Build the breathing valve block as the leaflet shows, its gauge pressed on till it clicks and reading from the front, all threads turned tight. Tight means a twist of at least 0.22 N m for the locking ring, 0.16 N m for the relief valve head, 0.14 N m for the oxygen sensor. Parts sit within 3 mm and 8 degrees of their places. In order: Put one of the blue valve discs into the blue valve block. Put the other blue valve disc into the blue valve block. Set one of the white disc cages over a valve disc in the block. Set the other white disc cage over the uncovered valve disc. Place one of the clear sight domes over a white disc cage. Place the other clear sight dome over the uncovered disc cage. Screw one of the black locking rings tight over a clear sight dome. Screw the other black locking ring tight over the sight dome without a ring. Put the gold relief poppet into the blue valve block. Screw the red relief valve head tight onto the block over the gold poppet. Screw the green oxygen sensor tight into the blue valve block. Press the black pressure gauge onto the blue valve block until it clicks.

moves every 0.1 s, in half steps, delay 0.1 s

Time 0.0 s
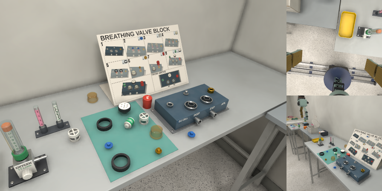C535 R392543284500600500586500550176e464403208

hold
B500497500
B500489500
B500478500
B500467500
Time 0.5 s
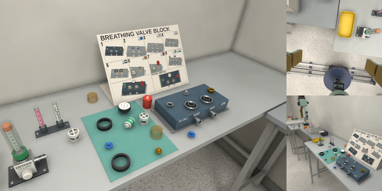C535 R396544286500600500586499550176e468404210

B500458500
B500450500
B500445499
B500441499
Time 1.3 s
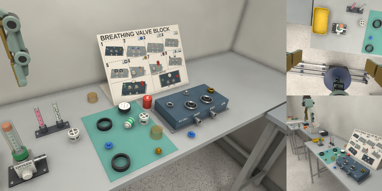C535 R438543310500600500587500550176e509403234

B500450500
B500457500
B500466500
B500476500
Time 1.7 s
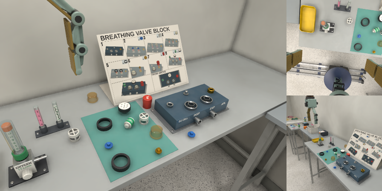C535 R455543320500600500587501550176e526403244

B500487500
hold
hold
hold
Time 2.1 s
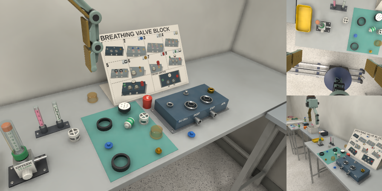C535 R457544321500600500587500550176e529403245

hold
hold
R505504508
R510512515500500500460
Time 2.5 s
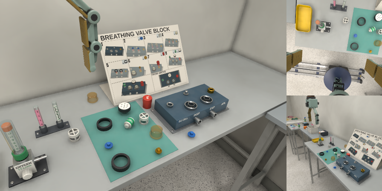C535 R458544322500600500587500550176e529404246

R515534527500500500460
R520556536500500500460
R525574544500500500460
R527582549500500500460
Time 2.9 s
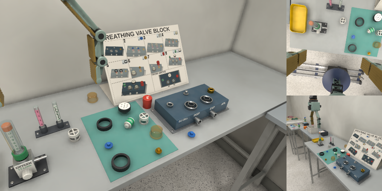C535 R462555329500600499586500550143e526407254

R525586550502500500460
R527586549504500500460
R529586547504500500460
R529586547502500502460
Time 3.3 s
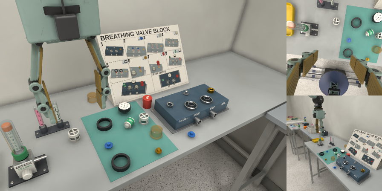C535 R468574340500600499586500550085e522415267

R527586549502500502460
R527586549504500500463
R525586548
R525586548
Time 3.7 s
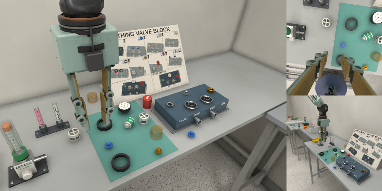C535 R474593350500600498586501550034e519425282

R522580542
R517572532
R510552517
R505532508
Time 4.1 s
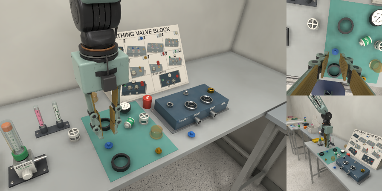C535 R478609357500600499586501550034e517434293

R502514502
R500504500
hold
hold
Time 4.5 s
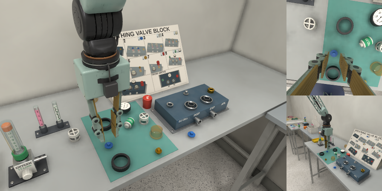C535 R478610357500600500586500550034e517435293

hold
hold
R500510500
R500522500
R498538500
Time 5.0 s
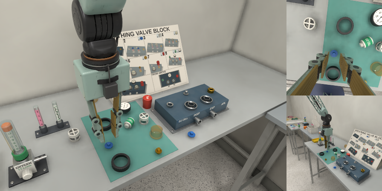C535 R478613357500600500586500550034e516436294

R498544498
R498536500
R500522500
R500508500
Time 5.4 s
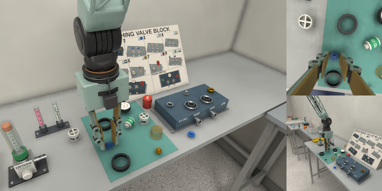C535 R478620357500600500586500550034e513441298

hold
hold
R500500500500500500475
hold
hold
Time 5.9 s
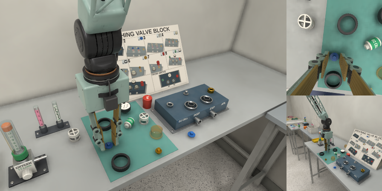C535 R478621357500600500586500550034e513441298

hold
hold
hold
R500500500500500500497
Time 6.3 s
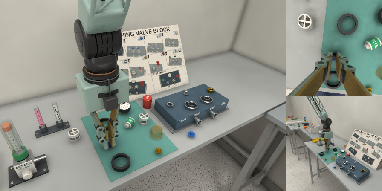C535 R478621357500600500586500550011e513441298

R500500500500500500497
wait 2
R500488500
R504472502
R515450507
R530438517
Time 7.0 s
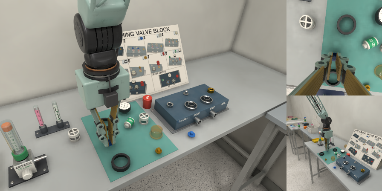C535 R479615358500600500586500550011e516437295

R558442532
R579456544
R590474551
R592482553
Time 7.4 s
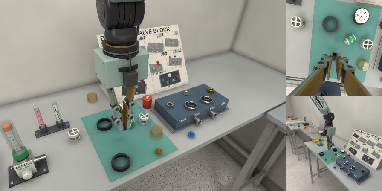C535 R494605366499600500586500550011e528432295

R592486553
R592488551
R594486551
R594488553
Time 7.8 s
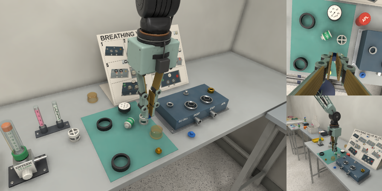C535 R515601378499600499586501550011e541432300

R594488553
R592488553
R592486553
R592486551
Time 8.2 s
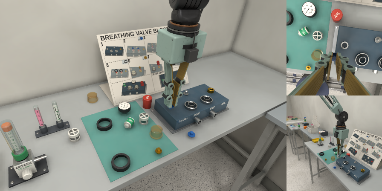C535 R535598389499600499586501550011e553433305

R594486551
R592486553
R592488553
R592492551
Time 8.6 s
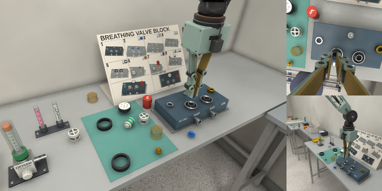C535 R556595400499600499586501550011e565436310

R583506548
R568520539
R541528524
R517526508
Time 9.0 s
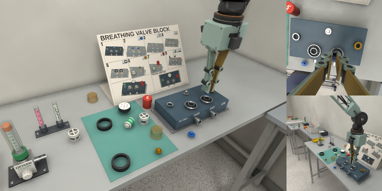C535 R571598408499600499586502550011e573442316

R502514502
R498506500
hold
hold
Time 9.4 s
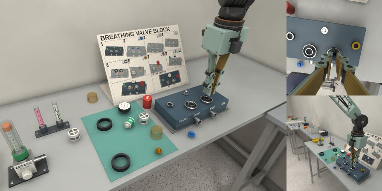C535 R571600408500600500586500550011e573442316

R500502500
hold
hold
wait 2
R498508500
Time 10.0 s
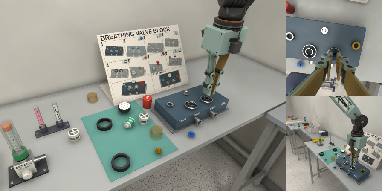C535 R571600408500600500586500550011e573442316

R498514498
R498516498
R500514500
R500514500
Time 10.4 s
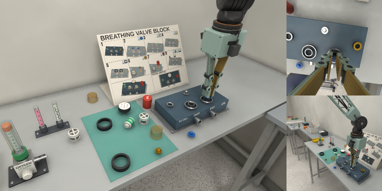C535 R571603408500600500586500550011e572444317

R500512500500500500512
hold
hold
hold
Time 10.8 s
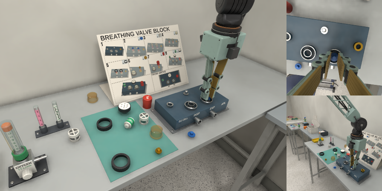C535 R571605408500600500586500550023e572444318

hold
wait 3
R500498500
hold
hold
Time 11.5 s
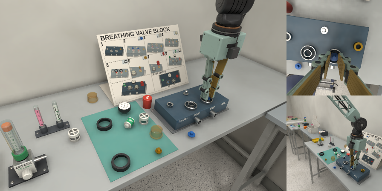C535 R571605408500600500586500550023e572444318

hold
R500488500
R497476494500500500511
R483474468500504500500
R466484439500506500500
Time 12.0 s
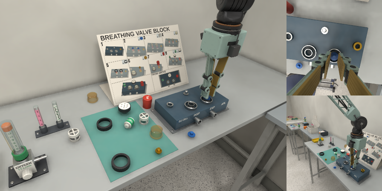C535 R570601407500600500587500550027e572441315

R453496418500510500500
R450504409498514500500
R450514407498516500500
R450520409498516500500
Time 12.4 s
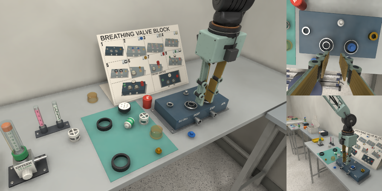C535 R560601389500600501591499542034e565431305

R458532420496512500500
R465544437496508502500
R480544464496504502500
R493532487
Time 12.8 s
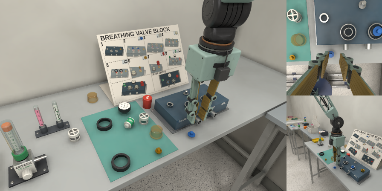C535 R551609373501600502594499534034e560430303

R500516498
R502506500
hold
hold
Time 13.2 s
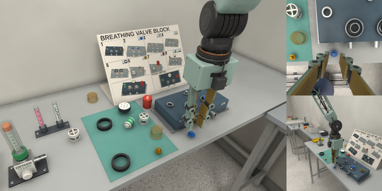C535 R551612373500600500594500534034e560431304

R498508500
R498520500
R498534502
R500538500
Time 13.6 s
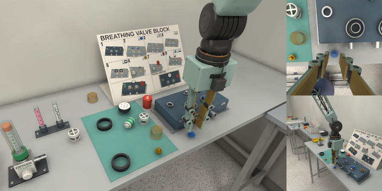C535 R551615373500600500594500534034e560434307

R500532500
R500520500
R500508500
hold
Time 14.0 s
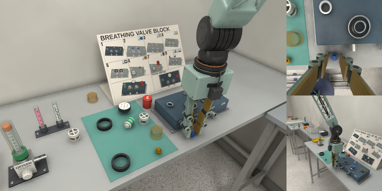C535 R551621373500600500594500534034e559437310

hold
R500500500500500500475
hold
hold
hold
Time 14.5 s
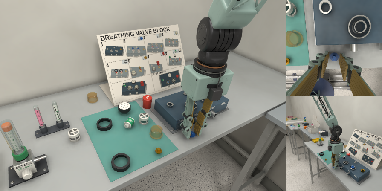C535 R551621373500600500594500534029e559437310

hold
hold
hold
R500500500500500500497
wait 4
R500488500
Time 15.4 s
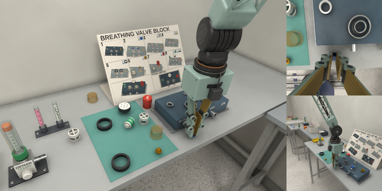C535 R551621373500600500594500534011e559437310

R500474500
R500450500
R499432506
R500416520
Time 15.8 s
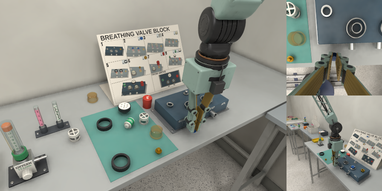C535 R551609374500600501594500534011e560431304

R504416538
R507440564
R507466586
R505494590
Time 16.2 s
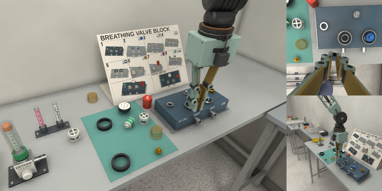C535 R552597386500600500594500535011e562429303

R506506578
R505516552
R503520526
R501514508
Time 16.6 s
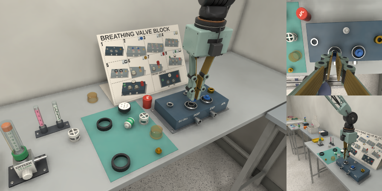C535 R553599397500600499594501534011e563437311

hold
hold
hold
R498508500
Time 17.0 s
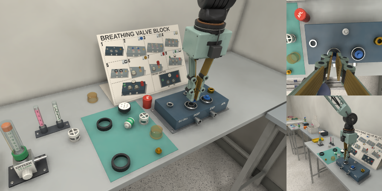C535 R553600398500600500594500534011e562437310

R498514500
R500516500
R500514500
R500514500
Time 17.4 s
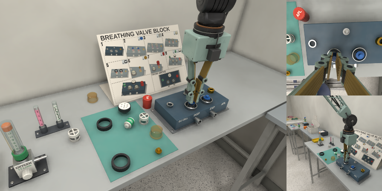C535 R553603398500600500594500534011e562438312

R500512500500500500512
R500506500
hold
hold
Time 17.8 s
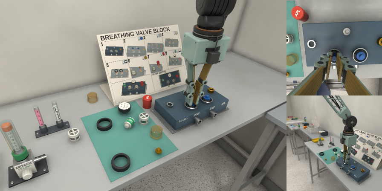C535 R552605398500600500594500534023e562439313

hold
hold
R500490500
R496478498500502500535
R473472493500506500500
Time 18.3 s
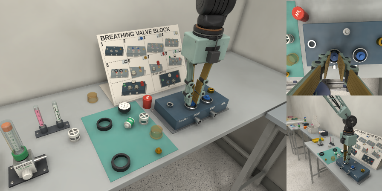C535 R552602398500600500594500534023e562438311

R447476489500516500500
R422484486500538500500
R410494481500556500500
R403500480500564500500
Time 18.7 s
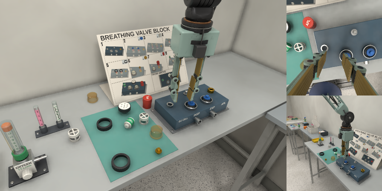C535 R537599395500600500600500508058e553436308

R401504480498566500500
R403506480498566502500
R406514482500562502500
R420526482500544502500
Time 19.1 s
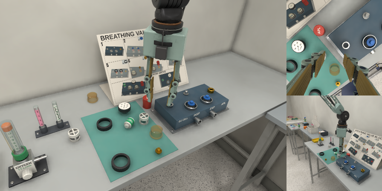C535 R516600391501600500591499460058e541437306

R440538486500522502500
R469538493500508504500
R490528497500502504500
R502514500
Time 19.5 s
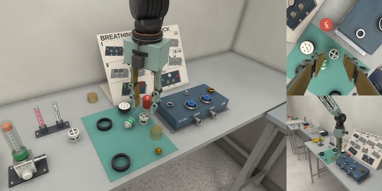C535 R507608389501600500587499450058e535441308

hold
hold
hold
R498510500
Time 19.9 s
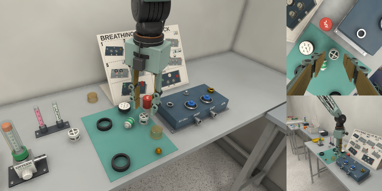C535 R507608389500600500587500450058e535441309

R498520500
R498534502
R500540500
R500534500
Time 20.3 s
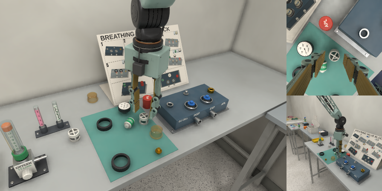C535 R507615389500600500587500450058e534445312

R500520500
hold
hold
hold
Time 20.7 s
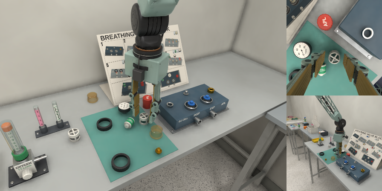C535 R507617389500600500587500450058e534446313

R500500500500500500474
hold
hold
hold
hold
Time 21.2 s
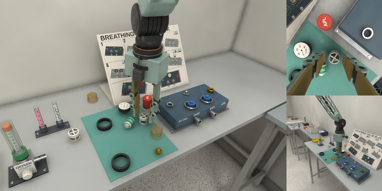C535 R507617389500600500587500450041e534446313

hold
hold
R500500500500500500495
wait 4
R500488500
R500470500
